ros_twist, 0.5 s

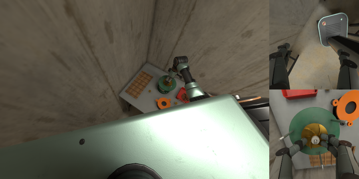R 464 -422 159, -3 1 -100, -60 80 3, 36, tips 0 -28 145, 12 26 146, -12 26 147. L 70 275 53, 0 0 -100, -27 -96 0, 126, tips 0 75 146, 12 -74 147, -12 -74 147. Base. Camera 111 -15 867, 42 -10 -90, -23 -97 0

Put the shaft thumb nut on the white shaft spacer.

right_twist: {linear: {x: -0.003, y: 0.001, z: 0.080}, angular: {x: 0.00, y: 0.00, z: 0.00}}
right_gripper: {position: 0.037}
right_thumb: {thumb_x: 0.000, thumb_y: 0.003, thumb_z: 0.000}
right_index: {index_x: 0.000, index_y: 0.000, index_z: 0.000}
right_middle: {middle_x: 0.000, middle_y: 0.000, middle_z: 0.000}
left_twist: {linear: {x: 0.000, y: 0.000, z: 0.000}, angular: {x: 0.00, y: 0.00, z: 0.00}}
left_gripper: {position: 0.126}
left_thumb: {thumb_x: 0.000, thumb_y: 0.000, thumb_z: 0.000}
left_index: {index_x: 0.000, index_y: 0.000, index_z: 0.000}
left_middle: {middle_x: 0.000, middle_y: 0.000, middle_z: 0.000}
cmd_vel: {linear: {x: 0.000, y: 0.000}, angular: {z: 0.000}}
